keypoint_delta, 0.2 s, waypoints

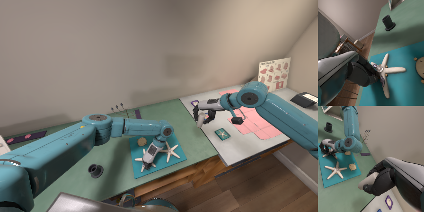R 200 399 319, 0 100 0, -76 0 65, 21, tips 15 27 124, 21 63 126, 4 62 125. L -49 618 205, -3 100 -4, 57 5 82, 7, tips 15 -35 124, 21 -56 125, 4 -58 125. Base. Head 10 44. Camera 647, 0 70 72, 100 0 0

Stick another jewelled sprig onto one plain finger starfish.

R500500500488500510511500490t501508498i500493498m500498499 L500500500498500496503500504t500498500i500500500m500502500 B500500500
